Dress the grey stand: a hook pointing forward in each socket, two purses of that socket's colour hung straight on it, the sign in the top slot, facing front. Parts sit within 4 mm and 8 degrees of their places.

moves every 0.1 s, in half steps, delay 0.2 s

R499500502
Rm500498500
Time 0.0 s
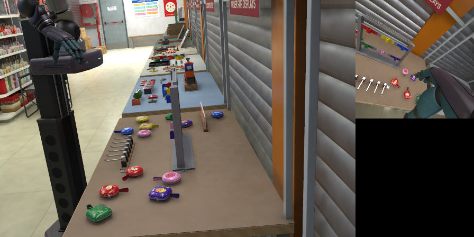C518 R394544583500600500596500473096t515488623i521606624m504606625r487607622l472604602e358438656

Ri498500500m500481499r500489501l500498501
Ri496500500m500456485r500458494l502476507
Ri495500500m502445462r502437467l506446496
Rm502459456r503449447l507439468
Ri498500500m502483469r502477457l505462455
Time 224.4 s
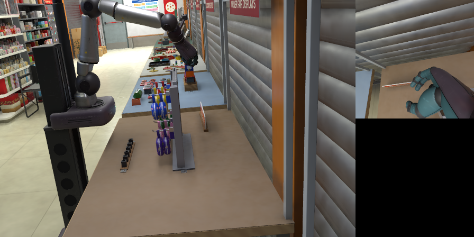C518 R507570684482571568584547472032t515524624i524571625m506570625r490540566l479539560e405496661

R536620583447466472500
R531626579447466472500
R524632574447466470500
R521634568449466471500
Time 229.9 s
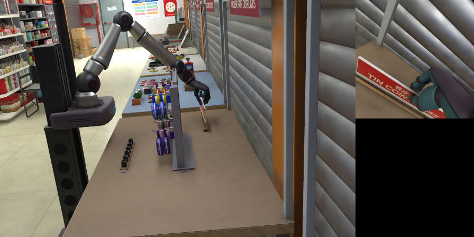C518 R521627709501600500600499502000t515539624i524554626m506555625r490542556l478541551e430514695

R492388388498500504500
R491388387499500506500
R489390386499500508500
R487390385499502508500
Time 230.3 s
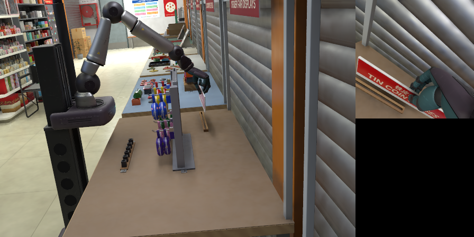C518 R520607690500600500600500502000t515539624i524554626m506555625r490542556l478541551e423503675

R484392386499502508500
R482392385498502510500
R478394386499500513500
R474394384501502513500
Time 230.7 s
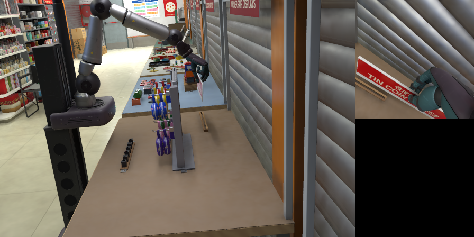C518 R518588670495600499600505501000t515539624i524554626m506555625r490542556l478541551e413498663

R470396384501502513500
R464398384501502513500
R456400385501500513500
R449404386500498515500
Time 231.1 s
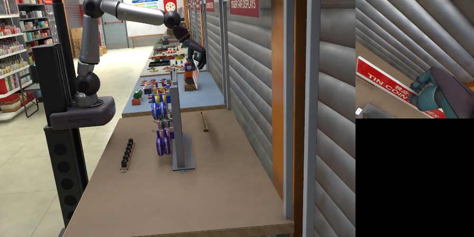C518 R514570650488599499599512501000t515539624i524554626m506555625r490542556l478541551e407496658

R441414391496496514500
R432428401493496512500
R432456420492496509500
R444492447
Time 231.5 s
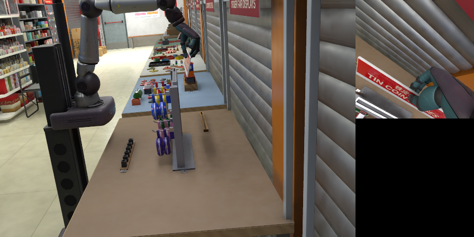C518 R505553630480598498598521501000t515539624i524554626m506555625r490542556l478541551e405496655

R464516471
R481518488
R493506497499500502500
R496500498
